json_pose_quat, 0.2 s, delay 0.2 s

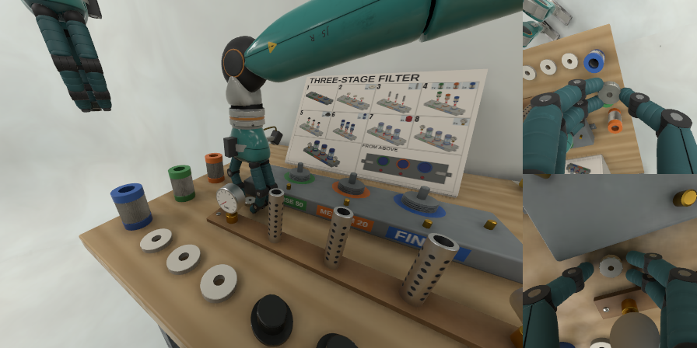R 507 25 18, 1 1 -100, -72 -69 -1, 36, tips 0 -27 145, 12 26 147, -12 26 147. L 480 249 207, 0 -1 -100, 75 66 -1, 16, tips 0 18 145, 12 -15 146, -12 -14 146. Base. Head 0 25. Camera 200 0 216, 91 0 -42, 0 -100 0
{"right": {"position": [0.507, 0.025, 0.018], "rotation": [0.004, -0.919, 0.394, -0.001], "gripper": 0.036, "thumb": [0.000, -0.027, 0.145], "index": [0.012, 0.026, 0.147], "middle": [-0.012, 0.026, 0.147]}, "left": {"position": [0.480, 0.249, 0.207], "rotation": [0.003, 0.412, 0.911, -0.005], "gripper": 0.016, "thumb": [0.000, 0.018, 0.145], "index": [0.012, -0.015, 0.146], "middle": [-0.012, -0.014, 0.146]}, "base": [0.000, 0.000, 0.000], "head": [0.000, 0.438]}

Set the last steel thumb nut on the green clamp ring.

{"right": {"gripper": 0.025, "thumb": [0.000, -0.022, 0.145], "index": [0.012, 0.019, 0.147], "middle": [-0.012, 0.019, 0.147]}, "left": {"position": [0.480, 0.249, 0.208], "gripper": 0.001, "thumb": [0.000, 0.011, 0.143], "index": [0.012, -0.008, 0.143], "middle": [-0.012, -0.009, 0.144]}, "head": [0.002, 0.437]}
